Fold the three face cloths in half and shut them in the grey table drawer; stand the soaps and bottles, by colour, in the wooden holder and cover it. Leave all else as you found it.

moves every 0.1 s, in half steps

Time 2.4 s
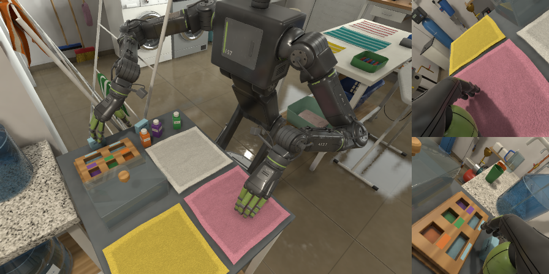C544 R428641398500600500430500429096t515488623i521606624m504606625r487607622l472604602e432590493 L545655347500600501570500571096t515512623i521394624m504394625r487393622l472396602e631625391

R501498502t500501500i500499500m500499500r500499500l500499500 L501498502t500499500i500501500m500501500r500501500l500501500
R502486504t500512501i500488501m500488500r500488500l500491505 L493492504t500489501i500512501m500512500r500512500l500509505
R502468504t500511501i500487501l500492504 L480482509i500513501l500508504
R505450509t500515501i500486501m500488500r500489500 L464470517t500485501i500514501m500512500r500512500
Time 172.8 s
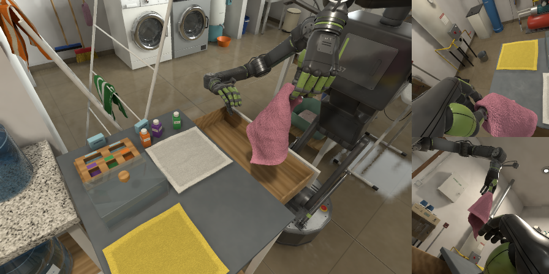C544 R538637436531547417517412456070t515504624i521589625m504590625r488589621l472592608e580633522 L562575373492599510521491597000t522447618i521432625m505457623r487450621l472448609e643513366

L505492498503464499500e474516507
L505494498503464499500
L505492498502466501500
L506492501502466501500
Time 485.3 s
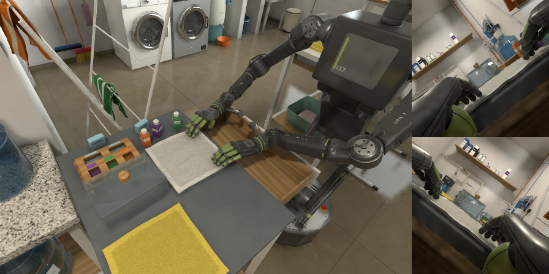C544 R502664421456571445456429445080t515499625i521594625m504594625r487595622l472596607e578632521 L527665390436570469563571531080t515501624i521406625m504406625r488406621l472404607e632622368

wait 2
R503498499 L503498499
R503500499 L503500499
hold
R502500501 L502500501
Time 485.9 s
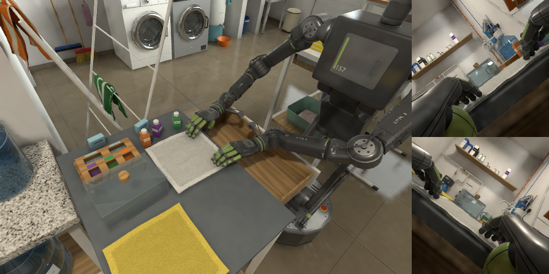C544 R502664421456571445456429445080t515499625i521594625m504594625r487595622l472596607e579633520 L527665390436570469563571531080t515501624i521406625m504406625r488406621l472404607e632622368

L503500499
R503500499 L503502499
R503500499
hold
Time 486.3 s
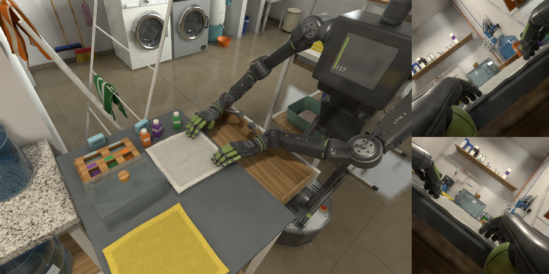C544 R502665421456571445456429445080t515499625i521594625m504594625r487595622l472596607e580635519 L527666390436570469563571531081t515501624i521405625m504405625r488406621l472404607e632622369

R503500499 L503500499
Li500501500
hold
Li500502500m500502500
hold
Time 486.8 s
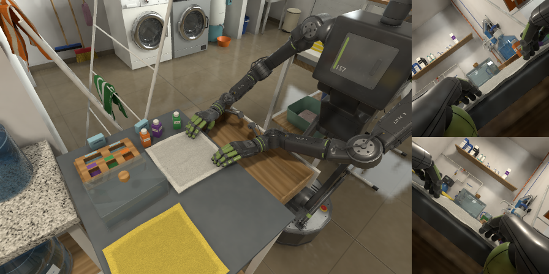C544 R502665421456571445456429445081t515499625i521595625m504595625r487595622l472596607e581635518 L527666390436570469563571530081t515501624i521405625m504405625r488406621l472404607e632622369

R506500501 L505500503
R509500504 L509500504m499502501
R513498506i500498501 L513498506i500503501
R516498508 L515498510
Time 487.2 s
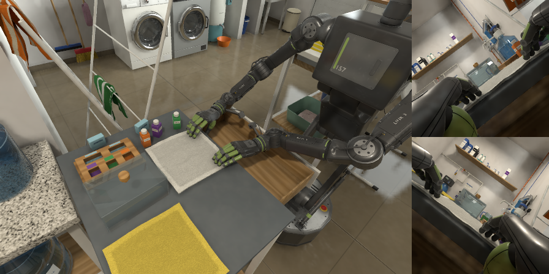C544 R504665422456571445456429445082t515499625i521596625m504596625r487595622l472596607e582635519 L528666391436570469563571531082t515501624i521404625m503404626r488405621l472404607e632623368

R516500508i500497501m500497500 L517500511m500504500
R516500508 L519500512i500504501
R516498508i500496500m500496500 L517500511
R515500510i500495500 L517500511i500504500
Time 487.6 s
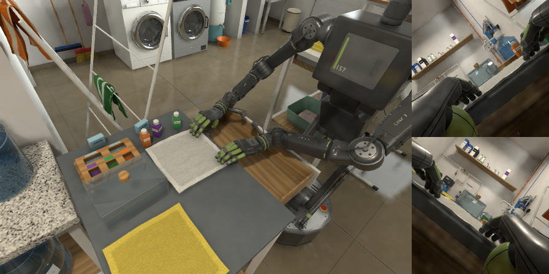C544 R506665424456571445456429445082t515499625i521596626m504596625r487595622l472596607e584635522 L531666393436570469563571531082t515501624i521404626m503405626r488405621l472404607e634624368

R515500510m500496500 L517500511i500505500m501504499
R518500509m500495500 L519500512
R517500511 L517500511
R515500510500500500500i501495501 L516500513
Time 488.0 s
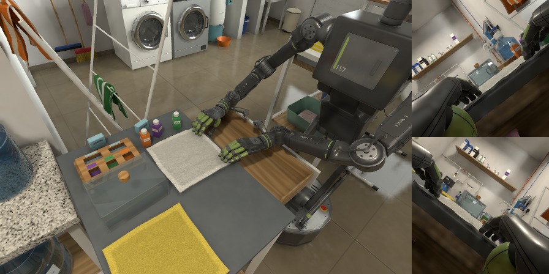C544 R509665426456571445456429445081t515499625i521595625m504595625r487595622l472596607e587635524 L534666395436570469563571531081t515501624i521405625m504406625r488405621l472404607e635625368

R516500508 L516500513
R516500508m500495500 L518500513i500505501m500503501
R517500511 L519500512
R515500510i500495500 L517500511
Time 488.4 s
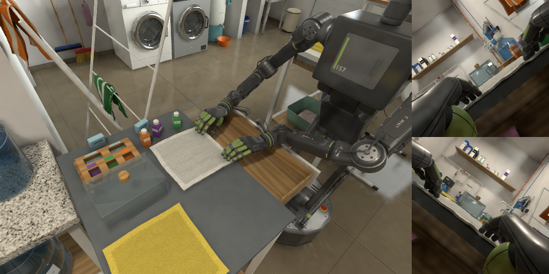C544 R512665428455570445456429445081t515499625i521595625m504595625r487595622l472596607e591636525 L537666397436570469563571531081t515501624i521405625m504405626r488405621l472404607e636626367

R514500507 L515502510
R511500505 L512502508
hold
hold
Rm500495500 L505500503
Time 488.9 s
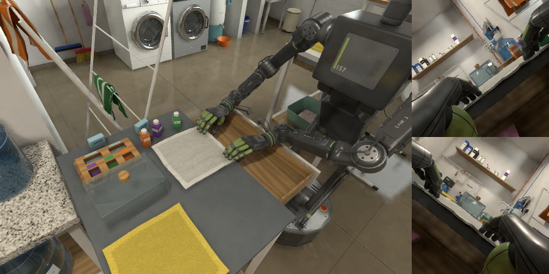C544 R513665429455570445456429445080t515499625i521594625m504595625r487595622l472596607e592636526 L538666398436570469563571531081t515501624i521405625m504405626r488405621l472404607e637627368

R504492500 L505494503
R504484497i500496501 L504486502501500498500m500504499
R502474496502498496500m500496499e415426540 L499476497503500495500i500505500
R498466495506498492500i500500501m500500499 L496470494505500489500m500500499
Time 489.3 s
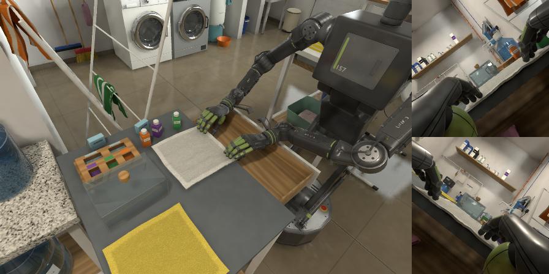C544 R514664428456571445456429445077t515499625i521591626m504590625r487595622l472596607e583628531 L538664399437571470564570531077t515501624i521409626m504408625r488405621l472404607e637626366

R493464492514498485500i500503500m500503500 L490468488513500484500i500498499m500497500
R487470489520498479500m500504501 L487468487518500478500i500495499
R483474489521500475500i500503499m500503501 L483468485520502474500i500495500e481468479
R484478487522500473500m500502500 L485474486520502474500e478466482
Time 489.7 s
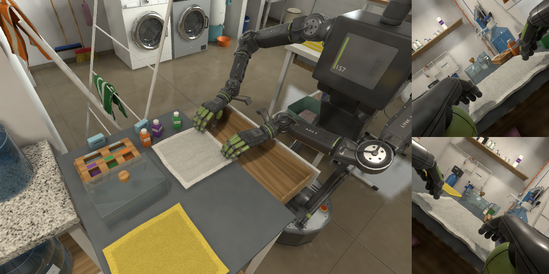C544 R511657426468583454447444436079t515499625i521593626m504593625r487595622l472596607e560605532 L535658396449584479575555538080t515501624i521406625m504406625r488405621l472404607e635621362

R485482486522500473500e447438471 L485480486520500474500e479468487
R487486487521500475500e457448470 L487486487520500474500
R488490487520498474500e462456465 L487490487521500477500
R487492487520498474500e465462462 L487492487521500477500
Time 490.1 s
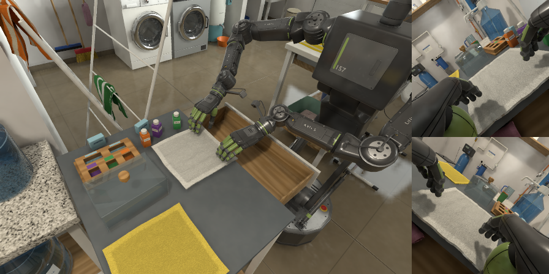C544 R507655424485594469438466429081t515499625i521594625m504594625r487595622l472596607e550593526 L532655394467594493583533544080t515501624i521405626m504406625r488405621l472404607e631614360

R493494487519500476500e470466465 L491496491518500478500
R497498492516500481500 L496498496515500483500
R502506496 L499506497509500491500
R504512497502500496500 L503512499
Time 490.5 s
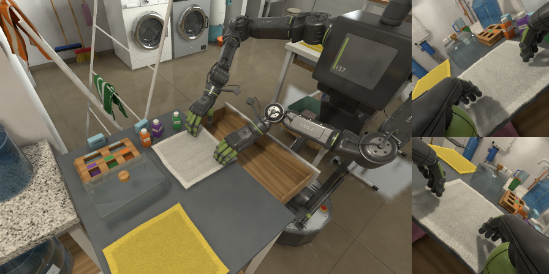C544 R506655423498598479435482426081t515499625i521594625m504594625r487595622l472596607e546588520 L531656393479598503587517547080t515501624i521405626m504406625r488405621l472404607e628611360

R504508502 L504510500
hold
R503498499
hold
hold
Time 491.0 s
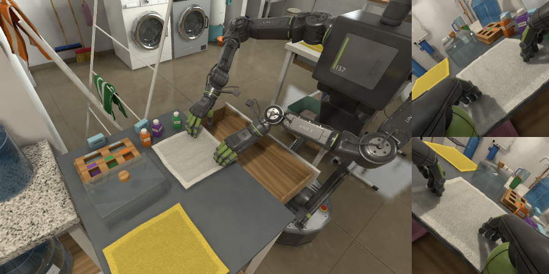C544 R506657423499598479435483426081t515499625i521594625m504594625r487595622l472596607e546588519 L531658393479598503587517547080t515501624i521405626m504406625r488405621l472404607e628612360

hold
hold
hold
R502498501
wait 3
R504498500 L503500499
R504502500
L502502501
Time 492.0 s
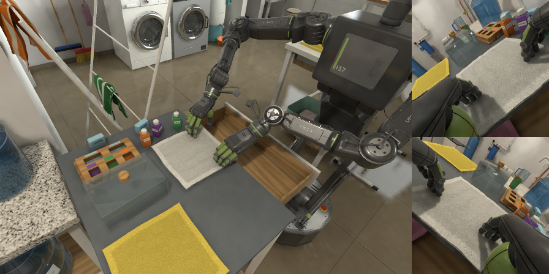C544 R506657423499598479435483426081t515499625i521594625m504595625r487595622l472596607e546589520 L531658393479598503587517547080t515501624i521405626m504406625r488405621l472404607e628612360

R503502499 L502504501
R503504499
L504504502
Lm500499501
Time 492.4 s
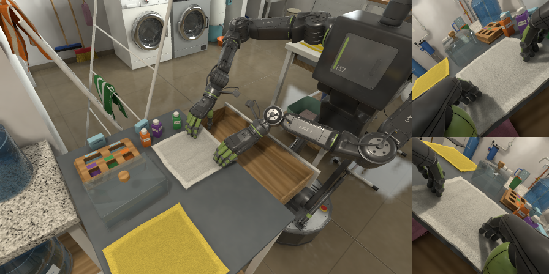C544 R506658423498598479435483426081t515499625i521594625m504595625r487595622l472596607e546589519 L531659393479598503587517547080t515501624i521405626m504406625r488405621l472404607e628613361

L502502501501500498500
hold
Rm501499501
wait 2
R505504498 L504504502
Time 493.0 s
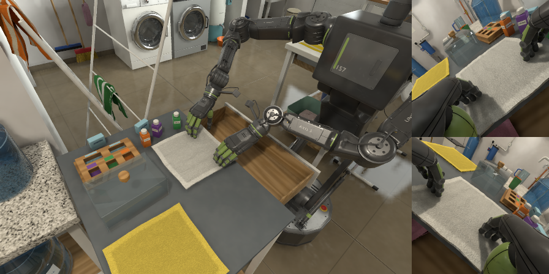C544 R506658423498598478435482426080t515499625i521594625m504594625r487595622l472596607e546589519 L531659393479598502587517547080t515501624i521405626m504406625r488405621l472404607e628613361

R509504500m500500501 L505504503
R510504503 L507504504
R513504504 L511504505
R514504507 L512502508
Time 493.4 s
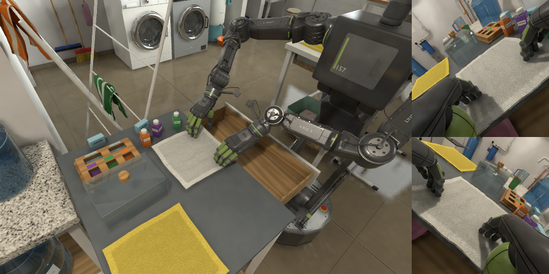C544 R507658423498598478435482426081t515499625i521594625m504596626r487595622l472596607e546589520 L531659393479598502587518547081t515501624i521405626m504404625r488405621l472404607e629613361

R514504507 L513502509
R516502508m501494500 L513502509m501504500
R516502508m501492500r500499500 L513502509m501506500
R516502508m501491500 L513502509i500501500m501508500
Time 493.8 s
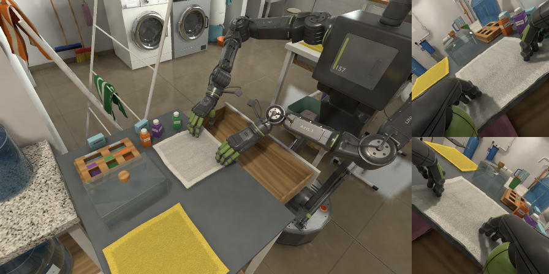C544 R508658425498598478435482426083t515499625i521595625m504599625r487596622l472596607e547589522 L533659394479598503587517547083t515501624i521405625m504401625r488405621l472404607e629614360

R516504508m500491500 L513502511m500508500
R516504508m500491500r500499500 L513504511m500509500r499501501
R515504510m500491500 L513504509
R515504510m500491500 L515502510m500509501
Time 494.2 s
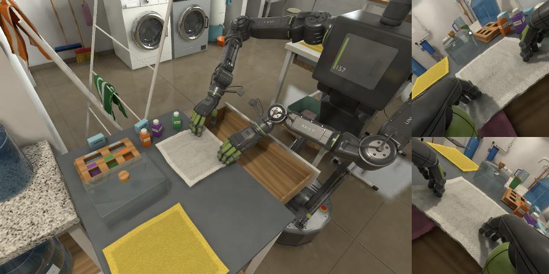C544 R510658426498598478435482426082t515499625i521595625m504597625r487595621l472596607e548589524 L535659396479598502587518547082t515501624i521405625m504402625r487404622l472404607e630615360

R513504509m500490500r500499500 L515504510m500510501
R513504509 L515504510m500510501r500502500
R515504510 L515504510
R516506508m500490500 L513504509m501511500
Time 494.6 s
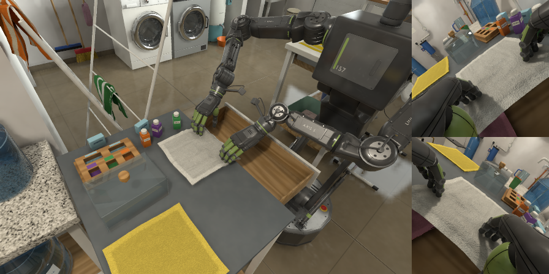C544 R512658428498598478435482426081t515499625i521595625m504596625r487595621l472596607e549588525 L537659397479598502587518547082t515501624i521406625m504403625r487405622l472404607e631615360

R513506506 L512504508m501511500
R511504505m501490500 Lm501511500
Lm500511500
Rm501490500
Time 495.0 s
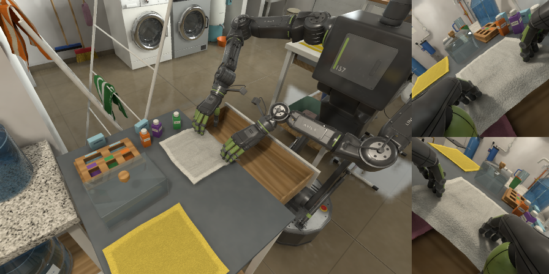C544 R513658428498598478435482426081t515499625i521594625m504595625r487595621l472596607e549588526 L538659398479598502587518547081t515501624i521406625m504404625r487405622l472404607e631616360

Lm500512500
Rm500490500
Lr500501499
Lm501512499
R507500504500500500500t500502500i500497500m500496500r500494500l500494502 L506500505500500500500t500495501i500501500m500504500r500505500l500505502
R507494508499500502500t500510501i500493501 L508492506499500502500t500489501i500504500m500503500
R509490509496500509500t500504500i500497500m500499500r500494500l500495502 L509488509494500508500t500495500i500502500m500501500r500505501l500505502
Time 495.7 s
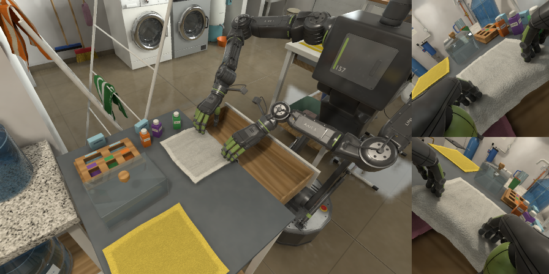C544 R513657429496597477436480426073t515504625i521590626m504592625r488590621l472591608e550588527 L538658399477597501586520546072t515495625i521408625m504408625r487410622l472408608e631616360

R511490510489500517500t500511500i500493500m500496500r500496500l500497501 L509490509486500515500t500492500i500504500m500502500r500503500
R513496511487500522500t500496499i500503500m500501500r500504500l500503499 L513498509481500520500t500505499i500499500m500499500r500497500l500497499
R515504510483500525500i500503500 L515504510478500522500m500499500
R516510508481500529500m500502500 L515510510478500522500m500499500
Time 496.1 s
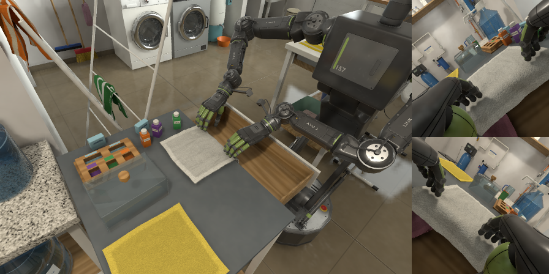C544 R515658431480592467441461429074t515503624i521591626m504592625r487592621l472593608e554592532 L540658400462592487582539542074t515497624i521408626m504407625r487408622l472406608e633619361

R514512507483500530500l500502499 L513512509478500522500t500503500e504514513
R508514502480500526500 L507518504479500525500r500499500
R500520496477500524500 L499522497482500527500
R493524492476500521500l500499501e538570496 L495524493485500526500
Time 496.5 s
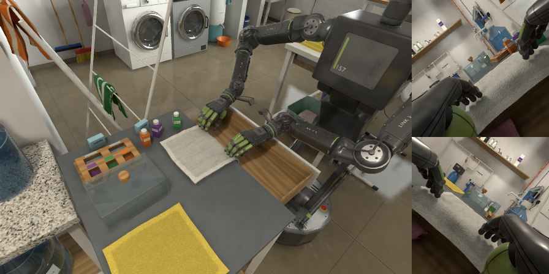C544 R515661431463580453450441437076t515501624i521592625m504592625r487593621l472594607e562603535 L540662400446580474572560535076t515499624i521408625m504407625r487407622l472406607e635623364

R488522487477500520500 L488520487487500527500
R483514485481500515500 L485514486489502521500
R484506483l500501500 L482506482
R480500481 L480500481
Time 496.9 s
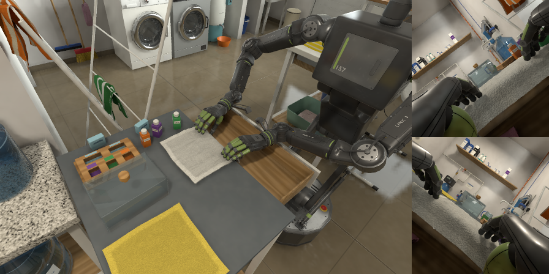C544 R511664427457572445455430444076t515501624i521592625m504592625r487593621l472594608e567615532 L535665397437572470565570531076t515499624i521408625m504407625r487407622l472406607e636625367

R479498480 L479498480
R480498481 L480498481e487488503
R486498484 L485498486e487490503
R491498491 L491498491e492494503
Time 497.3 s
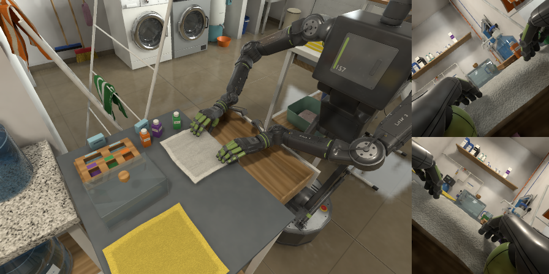C544 R507664424457572445455430444076t515501624i521592625m504592625r487593621l472593608e566617528 L531665394437572470565570531076t515499624i521408625m504407625r487407622l472406607e634623367

hold
hold
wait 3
R500496496 L500496496
R496494494 L496494494
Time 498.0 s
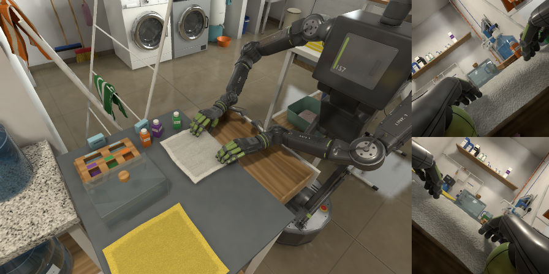C544 R506664424457572445455430444076t515501624i521592625m504593625r487593621l472593608e566617527 L531665393437572470565570531076t515499624i521408625m504407625r487407622l472406607e633623367

R496492494i499500500 L496492494
R497488496 L497490496
R504486500i499500500 L504486502
R509484504i501500500 L508484506
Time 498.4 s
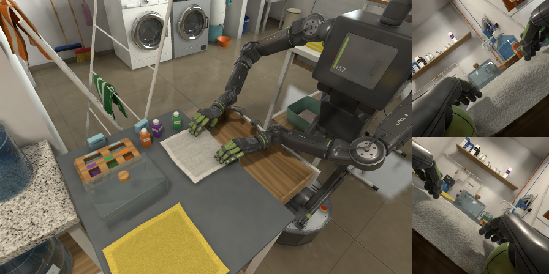C544 R505663423457572445455430444076t515501624i520592625m504593625r487593621l472593608e565617527 L530663392437572470565570531076t515499624i521408625m504407625r487407622l472406607e633622366

R512484508i501500500 L512484508
R511482505 L511484505
R509484504 L509484504
R509484504 L509486504
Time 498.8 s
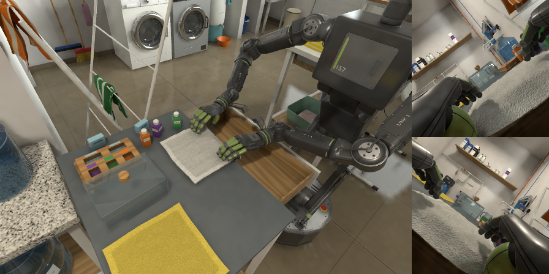C544 R507660424457572445455430444076t515501624i521592625m504593625r487593621l472593608e565614529 L531660394437572470565570531076t515499624i521408625m504407625r487407622l472406607e634622365

R507484504 L509484504
R507484504 L507484504
R507482504 L505482503
R505482503 L505484503
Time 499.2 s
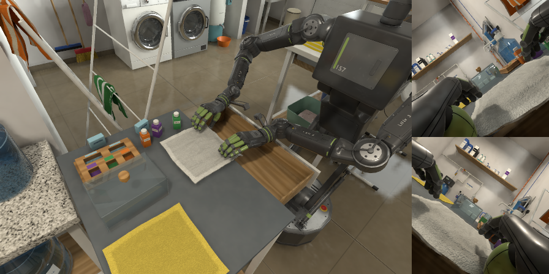C544 R508657425457572445455430444076t515501624i521592625m504593625r487593621l472593608e564612531 L533657395437572470565570531076t515499624i521408625m504407625r487407622l472406607e634622364

R504482500 L505482503
R504482500 L504482500e494490495
R503480499 L503482499
R501482498 L500484500
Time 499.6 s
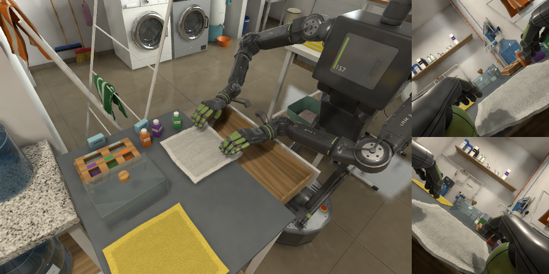C544 R509654425457572445455430444076t515501624i521592625m504593625r487593621l472593608e563609532 L533654395437572470565570531076t515499624i521408625m504407625r487407622l472406607e634620363

R501484498 L501486498
R501488498 L501488498
hold
R503496499
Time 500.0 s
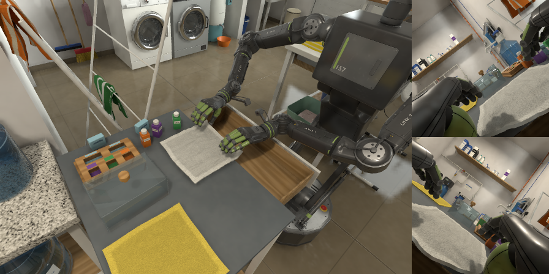C544 R508651425457572445455430444076t515501624i521592625m504593625r487593621l472593608e563608533 L533652395437572470565570531076t515499624i521408625m504407625r487407622l472406607e633620362

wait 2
R504498502t500506500i500495500m500495500r500495500l500495501 L504500502t500495500i500505500m500505500r500505500l500504502
R505500503 L506500501
R505502503i500495500m500495500r500495500l500494501 L508502502t500495500m500505500
R505502503t500505500i500495500m500495500r500495500l500498500 Lt500495500i500505500m500505500r500505500l500506501
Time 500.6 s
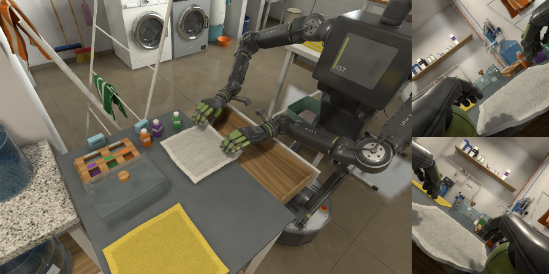C544 R509652426457572445455430444066t515506624i521588625m504588625r488588621l473585610e563608533 L533652395437572470565570531067t515494624i521412625m504412625r487412622l472410609e634620362

R505502503t500505500i500495500m500495500r500495500l499501499 L506502501t500495500i500505500m500505500r500505500
Rt500505500i500495500m500495500r500495500l499503498 L506502501t500495500i500505500m500505500r500505500l500505500
R504500502t500505500i500495500m500495500r500495500l499504498 L506502501t500495500i500505500m500505500r500505500l500504500
R505502503t500504500i500495500m500495500r500495500l499504498 L506500501t500496500i500505500m500505500r500505500l500504500
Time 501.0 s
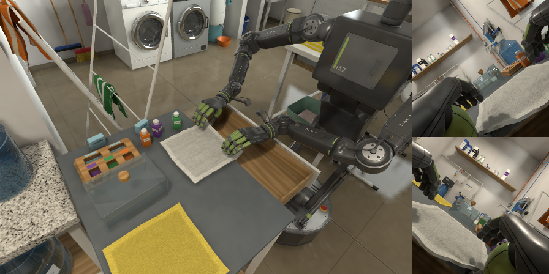C544 R509653426457572445455430444055t515512624i521582625m504582625r488582621l473583611e564608533 L534653395437572470565570531056t515489624i521418625m504418625r487417622l472416609e634621363

R507502504t500504500i500495500m500495500r500495500l499507498 L506502501t500496500i500505500m500505500r500505500l500504500
R505500503t500504500i500495500m500495500r500495500l499508498 L506502501t500496500i500505500m500505500r500505500l500504500
R505500503t500504500i500495500m500495500r500495500 L506502501t500496500i500505500m500505500r500505500l500504500
R505502503t500504500i500495500m500495500r500495500 L505502503t500496500i500505500m500505500r500505500l500504500
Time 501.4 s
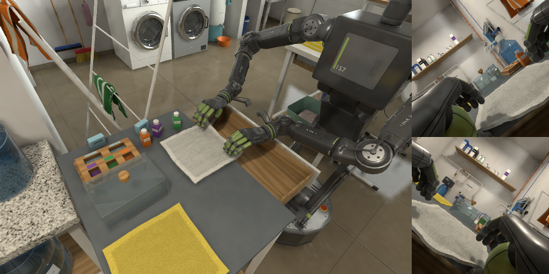C544 R510654427457572445455430444045t515516624i521576625m504576625r488576621l472589609e564608534 L535654396437572470565570531045t515484624i521424626m504424625r487424622l472421609e635621363

R505502503t500504500i500495500m500495500r500495500 L505502503t500496500i500505500m500505500r500505500l500504500
R505500503t500504500i500495500m500495500r500495500 L508502502t500496500i500505500m500505500r500505500l500504500
R505500503t500504500i500495500m500495500r500495500 Lt500496500i500505500m500505500r500505500l500505500
R505502503t500504500i500495500m500495500r500495500 L506502501t500496500i500505500m500505500r500505500l500505500
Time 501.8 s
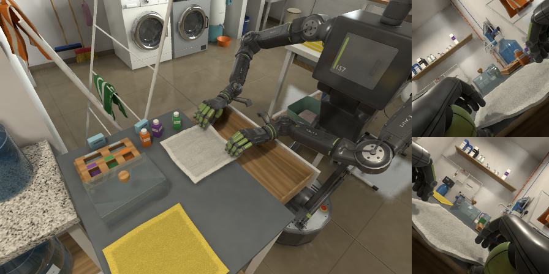C544 R510655428457572445455430444034t515521624i521569625m504570625r488570621l472590609e565609534 L536655396437572470565570531034t515480624i521430625m504430625r487430622l472426609e635622363

R505502503t500504500i500495500m500495500r500495500 L506502501t500496500i500505500m500505500r500505500l500505500
R505500503t499504500i500495500m500495500r500495500 L506502501t500496500i500506500m500505500r500506500l500505500
R505500503t499498500i500495500m500495500r500495500 L506500501t500496500i500506500m500505500r500506500l500505500
R504500502i500495500m500495500r500495500 L505502503t499495500i500506500m500505500r500506500l500506500
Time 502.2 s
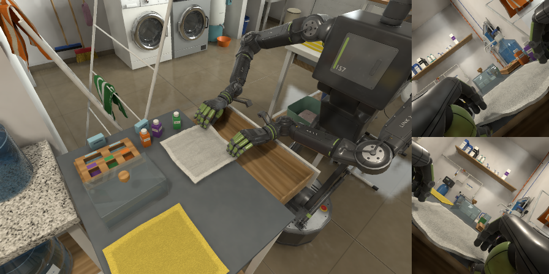C544 R511655428457572445455430444024t515525624i521563626m504564625r488564621l472590609e565609535 L536656396437572470565570531024t516475624i521437626m504436625r487436622l472433609e636622363

R504502502i500495500m500495500r500495500 L505502503t499495500i500506500m500505500r500506500l500506500
R505502503i500494500m500495500r500495500 L506502501t500495500i500506500m500505500r500506500l501506500
R507502504i500494500m500495500r500495500 L506500501t500495500i500506500m500505500r500506500l501506500
R505500503i500494500m500495500r500495500 L506502501t500495500i500506500m500505500r500506500l500506500
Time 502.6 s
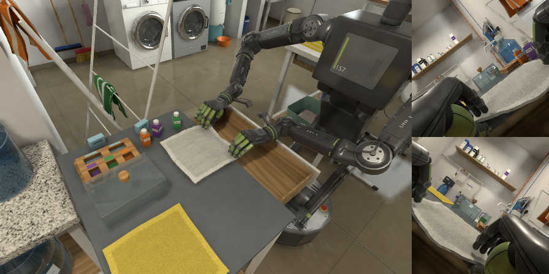C544 R511656429457572445455430444022t514521624i521558626m504559625r488559622l472590609e566609535 L537657397437572470565570531013t515470624i521443626m504441625r487443622l472439610e636623363

R505500503i500494500m500495500r500495500 L506502501t500495500i500506500m500505500r500506500l500506500
R505500503i500494499m500495500r500495500 L506502501t500495500i500507499m500505500r500506500l500506500
R505500503i500494499m500495500r500495500 L506502501t500495500i500506498m500505500r500506500l500506500
R505502503i500495499m500495500r500495500 L506502501t500494500m500505500l500506500
